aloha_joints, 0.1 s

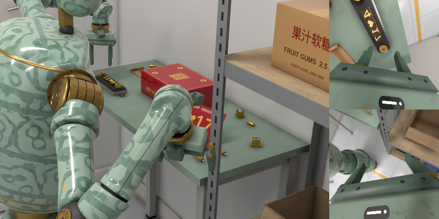R joints -9 57 65 134 -123 137 -75, 324 -387 980, 32 43 -84, 80 -60 0, 110. L joints 53 112 -55 100 -100 89 -147, 328 601 885, -2 -3 -100, -92 38 1, 60. Torso joints 209. Base. Camera -57 -1398 1581, 28 87 -40, 95 -30 2
[0.922, 1.956, -0.968, 1.752, -1.738, 1.547, -2.570, 0.55, -0.162, 0.997, 1.135, 2.347, -2.139, 2.394, -1.310, 1.00, 0.209, 0.000, 0.000, 0.000]

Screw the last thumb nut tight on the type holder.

[0.948, 1.961, -0.980, 1.749, -1.721, 1.565, -2.418, 0.55, -0.161, 0.998, 1.138, 2.347, -2.138, 2.396, -1.311, 1.00, 0.208, 0.000, 0.000, 0.000]
